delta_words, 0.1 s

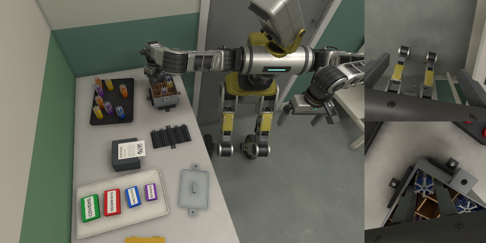R -137 855 883, -5 100 3, 52 0 85, 31. L 412 634 451, 0 100 0, -100 0 0, 110. Base. Camera 934, 1 81 58, 100 -1 0

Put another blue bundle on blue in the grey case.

R right 0 open 15 L right 0 B500500500
